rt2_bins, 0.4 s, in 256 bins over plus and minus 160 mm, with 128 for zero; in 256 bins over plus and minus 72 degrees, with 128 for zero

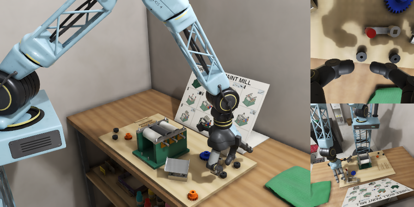R 669 -256 62, 8 3 -100, 94 32 9, 27, tips 0 -27 158, 30 123 158, 0 24 160, -30 125 157. Base. Camera 84 -971 720, 39 83 -41, 89 -45 -6

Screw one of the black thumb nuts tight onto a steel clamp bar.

0 128 129 117 128 128 128 209 128 128 128 128 128 128 128 128 128 128 128 128 128 128 128
